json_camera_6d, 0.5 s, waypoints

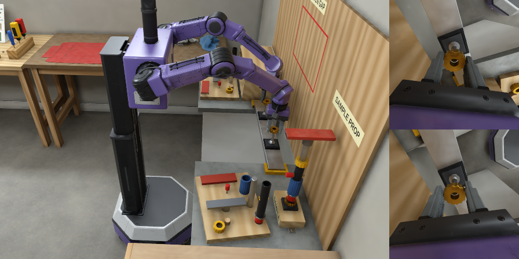R 367 1 1476, -1 80 60, -98 -14 16, 42. L 380 -149 1674, -2 80 60, -85 -33 42, 40. Base. Camera 1808, 1 -80 -60
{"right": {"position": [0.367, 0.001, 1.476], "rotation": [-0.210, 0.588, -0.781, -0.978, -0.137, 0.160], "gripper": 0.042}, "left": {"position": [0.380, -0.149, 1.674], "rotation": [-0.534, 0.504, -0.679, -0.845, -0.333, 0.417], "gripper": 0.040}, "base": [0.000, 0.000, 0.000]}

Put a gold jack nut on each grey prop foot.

{"right": {"position": [0.367, 0.005, 1.479], "rotation": [-0.210, 0.589, -0.781, -0.978, -0.136, 0.161], "gripper": 0.032}, "left": {"position": [0.380, -0.145, 1.677], "rotation": [-0.534, 0.505, -0.678, -0.845, -0.332, 0.418], "gripper": 0.030}, "base": [0.000, 0.000, 0.000]}
